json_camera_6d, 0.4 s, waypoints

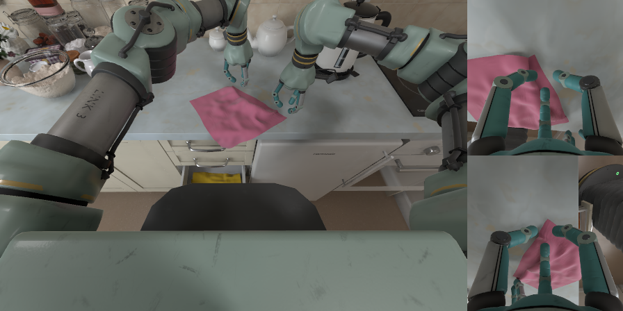R 182 -171 577, 1 49 87, -68 65 -35, 29, tips 0 -23 147, 19 11 146, -20 11 146. L 25 -290 650, 9 38 92, 58 -77 26, 30, tips 0 23 147, 20 -12 147, -20 -11 147. Base. Head 0 60. Camera 1385, 0 -50 -87
{"right": {"position": [0.182, -0.171, 0.577], "rotation": [0.735, 0.588, -0.339, -0.678, 0.647, -0.349], "gripper": 0.029, "thumb": [0.000, -0.023, 0.147], "index": [0.019, 0.011, 0.146], "middle": [-0.020, 0.011, 0.146]}, "left": {"position": [0.025, -0.290, 0.650], "rotation": [-0.812, -0.507, 0.288, 0.576, -0.775, 0.261], "gripper": 0.030, "thumb": [0.000, 0.023, 0.147], "index": [0.020, -0.012, 0.147], "middle": [-0.020, -0.011, 0.147]}, "base": [0.000, 0.000, 0.000], "head": [-0.002, 1.046]}

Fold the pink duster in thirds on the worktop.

{"right": {"position": [0.167, -0.173, 0.592], "rotation": [0.735, 0.591, -0.334, -0.678, 0.655, -0.334], "gripper": 0.029, "thumb": [0.000, -0.023, 0.147], "index": [0.020, 0.011, 0.147], "middle": [-0.020, 0.011, 0.147]}, "left": {"position": [0.018, -0.295, 0.664], "rotation": [-0.775, -0.549, 0.312, 0.624, -0.742, 0.245], "gripper": 0.030, "thumb": [0.000, 0.023, 0.147], "index": [0.020, -0.012, 0.147], "middle": [-0.020, -0.012, 0.146]}, "base": [0.000, 0.000, 0.000], "head": [-0.002, 1.046]}
